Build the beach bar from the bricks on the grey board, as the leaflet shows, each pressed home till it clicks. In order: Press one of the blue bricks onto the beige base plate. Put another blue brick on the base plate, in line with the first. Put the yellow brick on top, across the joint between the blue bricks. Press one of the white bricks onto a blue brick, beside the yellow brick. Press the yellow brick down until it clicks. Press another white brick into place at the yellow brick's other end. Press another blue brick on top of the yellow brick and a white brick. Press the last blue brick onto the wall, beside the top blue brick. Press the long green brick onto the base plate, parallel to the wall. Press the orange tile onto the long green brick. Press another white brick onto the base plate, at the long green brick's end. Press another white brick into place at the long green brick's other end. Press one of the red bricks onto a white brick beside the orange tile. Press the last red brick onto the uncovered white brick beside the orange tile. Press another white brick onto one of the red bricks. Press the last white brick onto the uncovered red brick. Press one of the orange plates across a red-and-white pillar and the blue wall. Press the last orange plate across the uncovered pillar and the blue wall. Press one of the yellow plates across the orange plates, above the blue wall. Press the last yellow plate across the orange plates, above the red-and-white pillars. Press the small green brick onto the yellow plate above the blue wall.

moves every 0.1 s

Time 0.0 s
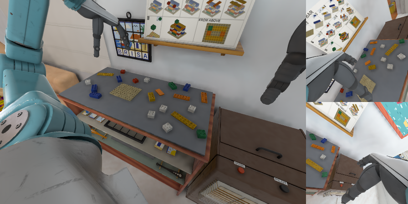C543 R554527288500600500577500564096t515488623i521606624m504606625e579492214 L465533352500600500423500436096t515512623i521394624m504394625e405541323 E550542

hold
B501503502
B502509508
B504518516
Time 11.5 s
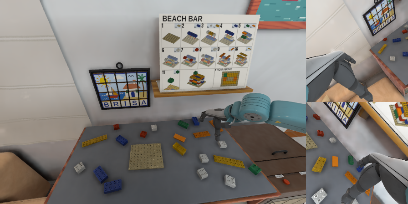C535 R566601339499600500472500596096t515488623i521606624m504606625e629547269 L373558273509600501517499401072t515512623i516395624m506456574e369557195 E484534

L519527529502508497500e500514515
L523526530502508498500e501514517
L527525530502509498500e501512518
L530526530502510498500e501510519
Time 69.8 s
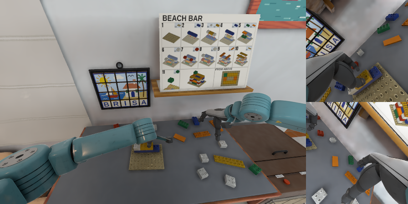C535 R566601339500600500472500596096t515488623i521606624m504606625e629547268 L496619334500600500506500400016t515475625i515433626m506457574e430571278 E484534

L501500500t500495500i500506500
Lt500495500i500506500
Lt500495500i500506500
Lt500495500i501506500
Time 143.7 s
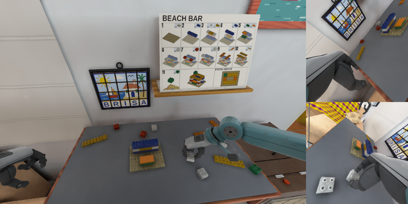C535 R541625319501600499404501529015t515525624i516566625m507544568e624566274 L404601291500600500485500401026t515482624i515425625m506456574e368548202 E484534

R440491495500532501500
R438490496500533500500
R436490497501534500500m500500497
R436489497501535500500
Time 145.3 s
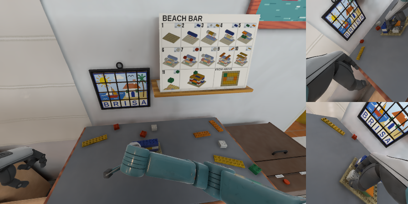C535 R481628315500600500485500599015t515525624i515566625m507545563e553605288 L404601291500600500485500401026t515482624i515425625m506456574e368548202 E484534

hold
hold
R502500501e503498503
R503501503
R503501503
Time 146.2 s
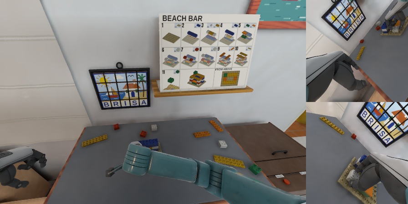C535 R482628316500600500485500599015t515525624i515566625m507545563e555605288 L404601291500600500485500401026t515482624i515425625m506456574e368548202 E484534

R500503500
hold
hold
hold
R500505500t502524493i503477492
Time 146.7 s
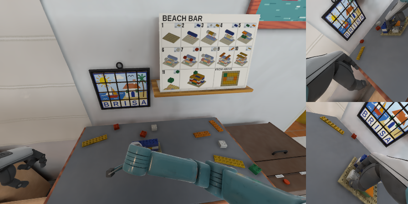C535 R482629316500600500484500599015t515525624i515566625m507545563e555605288 L404601291500600500485500401026t515482624i515425625m506456574e368548202 E484534

R500508500t502524492i504476491
R501511500t502525492
R501512500
R500510500
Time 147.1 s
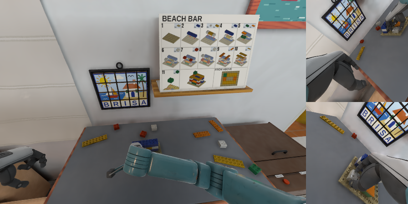C535 R482630316499600500485500599015t515526624i516566625m507545563e555605288 L404601291500600500485500401026t515482624i515425625m506456574e368548202 E484534

hold
R500506500
R500503499
R500502499
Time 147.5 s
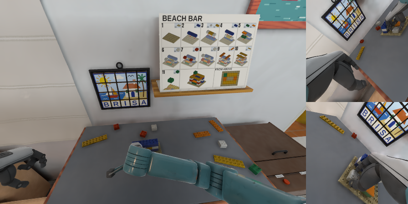C535 R482630316500600500485500599015t515525624i517566625m507545563e555605288 L404601291500600500485500401026t515482624i515425625m506456574e368548202 E484534

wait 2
Rt501513497i501488497
R500502500t499500500i500499500
R500501500t500499500i500501500
R500499500t500498500i500501500
R500496500t500498500i500501500
R500491500t500497500i500502500
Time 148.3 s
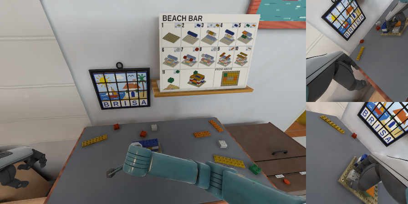C535 R482629316500600500485500599018t515523624i516568625m507545563e555605288 L404601291500600500485500401026t515482624i515425625m506456574e368548202 E484534

R500483500t500497500i500503500
R499477500t500498500m500500501
R499474500i500502500m500499505
R500474500i499502500m500500506e492489511
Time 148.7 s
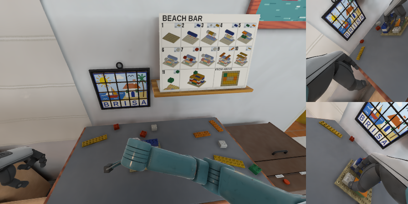C535 R482621316500600500485500599022t515520624i516571625m507544564e552603290 L404601291500600500485500401026t515482624i515425625m506456574e368548202 E484534

R500480500m500500506e495489511
R500487500m500500506e498491509
R500494500m500499505e499495505
Ri500501500m500499504
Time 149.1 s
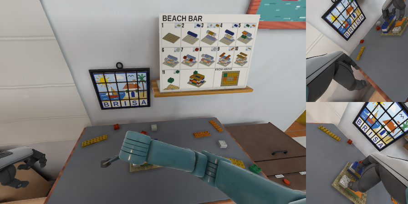C535 R482614316500600500485500599023t515520624i515572625m507544572e551599294 L404601291500600500485500401026t515482624i515425625m506456574e368548202 E484534

hold
R500500500
hold
R502499500t500494500i500506500
R506497501t500493500i500507500e507495506
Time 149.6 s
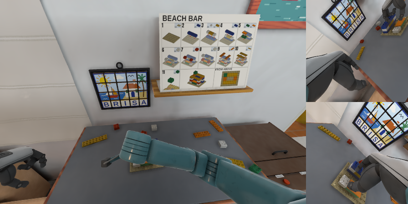C535 R482614316500600500485500599024t515520624i515574625m507543574e551599294 L404601291500600500485500401026t515482624i515425625m506456574e368548202 E484534

R517496504500501500500e519491510
R531495508e531492509
R545496510500502500500e543495504
R555497512500503500500e553496498
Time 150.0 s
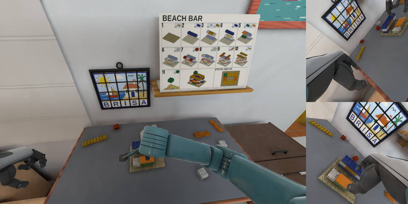C535 R497612319500600500487500599033t515514624i515580625m507543574e563596297 L404601291501600500485500401026t515482624i515425625m506456574e368548202 E484534

R561497514500503500500
R563498514500503500500
R563500514500503499500
R563502514500503499500
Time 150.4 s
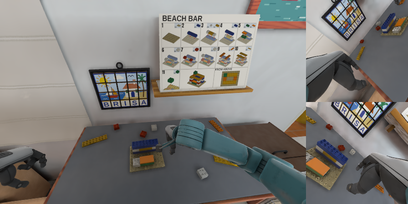C535 R523612325500600500491500600033t515513624i515580625m507543574e589593292 L404601291501600500485500401026t515482624i515425625m506456574e368548202 E484534

R563504514500503500500e563474473
R563505514500503500500e563466469
R563507514500503500500e558458466
R563509514500504500500e551450466
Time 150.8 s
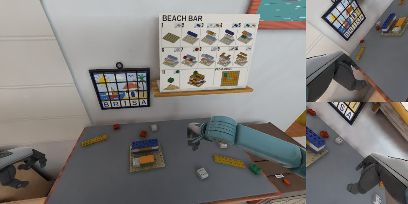C535 R549614331499600500495500600033t515513624i515580625m507543574e615580279 L404601291501600500485500401026t515482624i515425625m506456574e368548202 E484534

R562511514500504499500e543440470
R562512514500503499500e533431475
R562513514500503500500
R561513514500503500500
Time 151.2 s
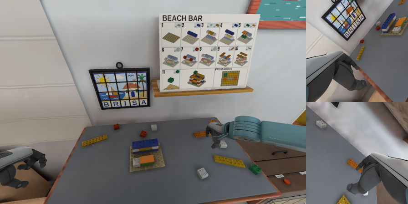C535 R575620336500600500500500600033t515513624i515580625m507543574e629553268 L404601291501600500485500401026t515482624i515425625m506456574e368548202 E484534

R556513513
R548513511501502500500
R536512508
R522509504500501500500
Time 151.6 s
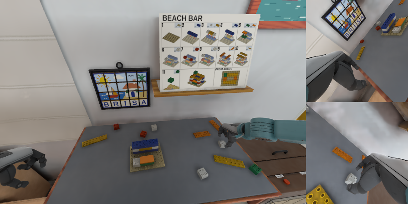C535 R592624340500600500502500600033t515513624i515580625m507543574e629538266 L404601291500600500485500401026t515482624i515425625m506456574e368548202 E484534

R510505502
R503502501
hold
hold
hold
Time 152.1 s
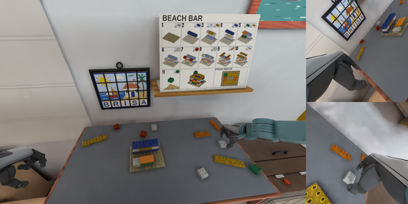C535 R595626341500600500503500600033t515513624i515580625m507543574e630537266 L404601291500600500485500401026t515482624i515425625m506456574e368548202 E484534

R499504500t500506500i500495500
R499509500
R499511500i500495500
R500511500t500504500i500495500
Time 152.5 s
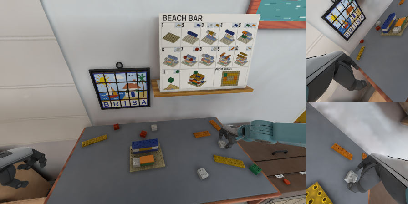C535 R594628341500600500503500600026t515518624i515576625m507543574e630540266 L404601291500600500485500401026t515482624i515425625m506456574e368548202 E484534

R500508500t500503500i500495500
R500505500t500503500i500495500
R500502500t500503500i500495500
R500501500t500504500i500495500
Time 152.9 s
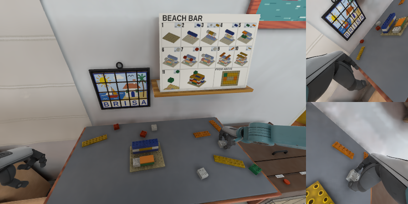C535 R594631341500600500503500600021t515521624i515571625m507543574e630543267 L404601291500600500485500401026t515482624i515425625m506456574e368548202 E484534

Ri500495500
Rt500504500i500495500
Ri500496499
Rt501511498i502489497m500500498
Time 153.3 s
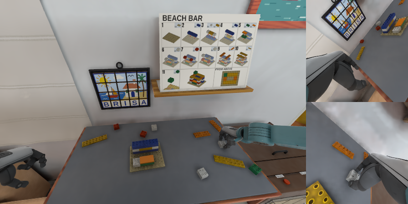C535 R594631341500600500503500600017t515524625i515567626m507543574e630543267 L404601291500600500485500401026t515482624i515425625m506456574e368548202 E484534

R498498500t502519495i503481494m500500497
R494495499t502521494i503481493m500500497
R483490496t501522494i502479493m500500497
R471488493501499500500m500500497
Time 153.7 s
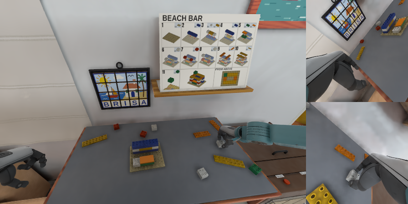C535 R590628340500600500503500600015t515525624i515565625m507543570e630543267 L404601291500600500485500401026t515482624i515425625m506456574e368548202 E484534

R457489490501497500500m500500497
R446490487500496500500t502521494m500500497
R440490485500496500500
R439490485500496500500m500500497
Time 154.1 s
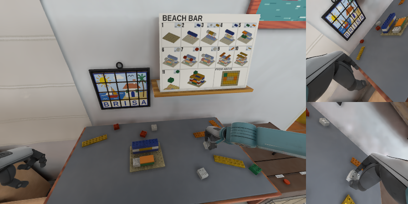C535 R567624334500600501497499600015t515525624i515566625m507543567e628557268 L404601291500600500485500401026t515482624i515425625m506456574e368548202 E484534

R439492485500497500500
R439492485499497500500m500500497
R439492485499496500500
R439492485500496500500e450544528
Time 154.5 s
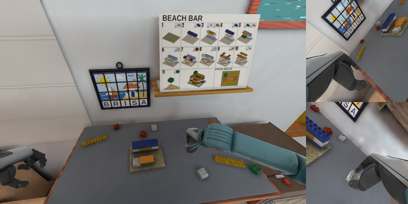C535 R542620328500600500492500600015t515525624i515566625m507543564e614583276 L404601291500600500485500401026t515482624i515425625m506456574e368548202 E484534

R438493484500496500500m500501499e445536529
R439493485500496500500
R442496486500496500500
R447499487500497500500
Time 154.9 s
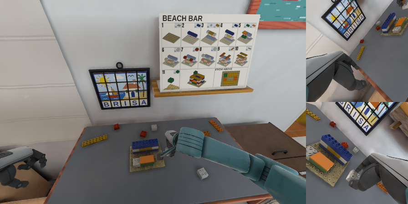C535 R517618322500600501487500599015t515525624i515566625m507544563e591596287 L404601291500600500485500401026t515482624i515425625m506456574e368548202 E484534

R459507489500498500500
R472515493500498501500
R486520497
R495520499
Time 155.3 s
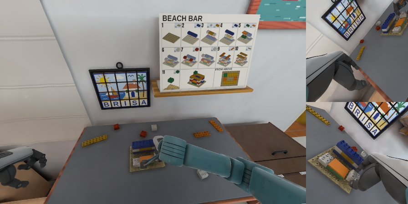C535 R507624320500600501485499599015t515525624i515566625m507544563e579601288 L404601291500600500485500401026t515482624i515425625m506456574e368548202 E484534

R500516499500500500500
R501510500e504500499
R500504500
hold
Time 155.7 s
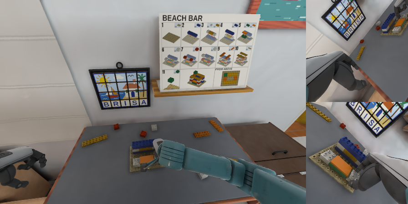C535 R507628319500600501485499599015t515525624i515566625m507544563e580602287 L404601291500600500485500401026t515482624i515425625m506456574e368548202 E484534

R500500500
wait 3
R498501501
R497501501500499500500
R497501501
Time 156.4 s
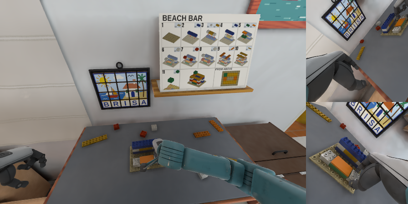C535 R506628320500600500484499599015t515525624i515566625m507544563e580602287 L404601291500600500485500401026t515482624i515425625m506456574e368548202 E484534

R498500501500499500500
R499500501
R499501500
R500502500
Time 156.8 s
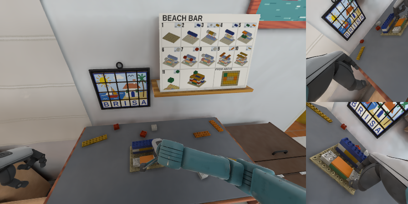C535 R505628320500600500483499599015t515525624i515566625m507544563e580602287 L404601291500600500485500401026t515482624i515425625m506456574e368548202 E484534

R500502500
R500502500
hold
hold
R500500500
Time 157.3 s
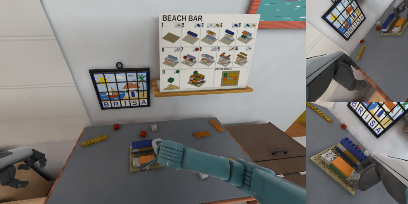C535 R505628320500600500483499599015t515525624i515566625m507544563e580602287 L404601291500600500485500401026t515482624i515425625m506456574e368548202 E484534

R500498500
R500498499
hold
R500501499
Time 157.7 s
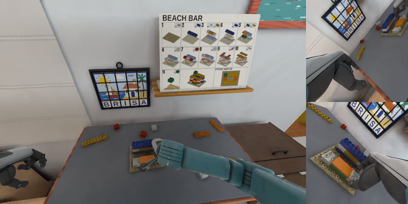C535 R505628320500600500483499599015t515525624i515566625m507544563e579602287 L404601291500600500485500401026t515482624i515425625m506456574e368548202 E484534

hold
R500502500
R500503500
hold
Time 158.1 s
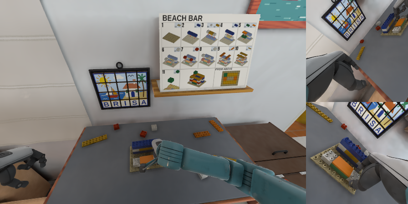C535 R505628320500600501483499599015t515525624i515566625m507544563e580602287 L404601291500600500485500401026t515482624i515425625m506456574e368548202 E484534

hold
R500499500
R500498500
R499498500
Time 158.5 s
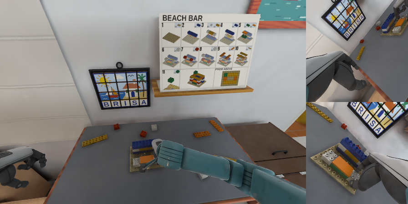C535 R505628320500600500483500599015t515525624i515566625m507544563e580602287 L404601291500600500485500401026t515482624i515425625m506456574e368548202 E484534

hold
R500500499
R500501499
R500502500
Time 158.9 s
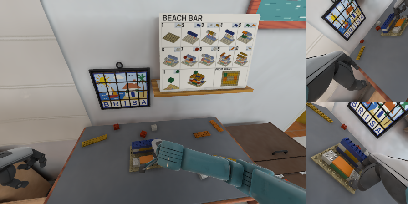C535 R505628319500600501483499599015t515525624i515566625m507544563e579602287 L404601291500600500485500401026t515482624i515425625m506456574e368548202 E484534

R500503500
hold
hold
R500500500
R500498500
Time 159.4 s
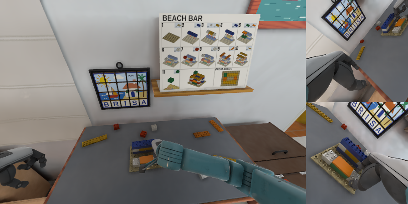C535 R505628319500600501483499599015t515525624i515566625m507544563e579602287 L404601291500600500485500401026t515482624i515425625m506456574e368548202 E484534

Rt501521494m500501500
R500499499
hold
R500501499
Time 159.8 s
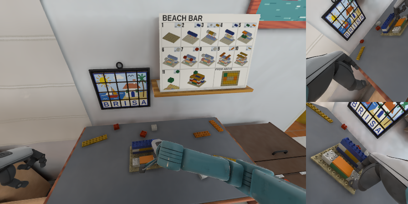C535 R505628319500600501483499599015t515525624i515566625m507545563e579602287 L404601291500600500485500401026t515482624i515425625m506456574e368548202 E484534

R500502500
R500503500
hold
hold
R500505500t501524492i504477492
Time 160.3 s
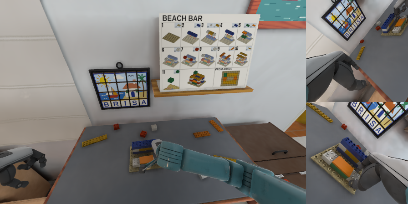C535 R505629319500600501483499599015t515525624i515566625m507545563e579602287 L404601291500600500485500401026t515482624i515425625m506456574e368548202 E484534

R500509501t501526491i504476491
R500511500i504475491
R500512500
hold
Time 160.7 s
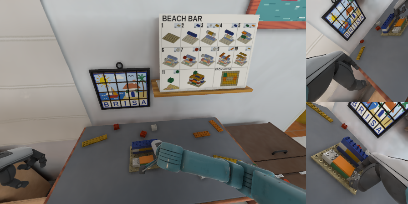C535 R505630320499600501483499599015t514525624i515565625m507545563e579603287 L404601291500600500485500401026t515482624i515425625m506456574e368548202 E484534

R501510500t503526492
R501506500
R501503500499500499500
R500503500
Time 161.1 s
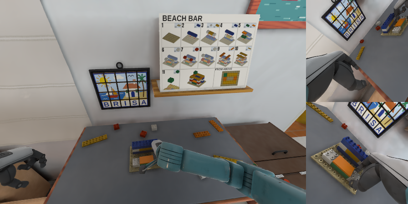C535 R505630319500600501484499599015t515525624i515565625m507545563e579603287 L404601291500600500485500401026t515482624i515425625m506456574e368548202 E484534

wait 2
R500503500t501513497i502487496
R500502500t500499500i500499500
R500501500i500501500
R500500500t500499500i500502500
R500497500t500499500i500502500
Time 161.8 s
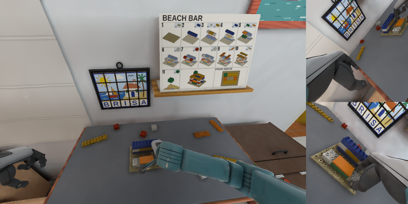C535 R505629319500600500484500599019t515523624i515567625m507545563e579603287 L404601291500600500485500401026t515482624i515425625m506456574e368548202 E484534

R500491500t500498500i500502500
R500483500t500496500i500505500m500499504
R500477500t500497500m500499506e495492510
R500474500t500499500
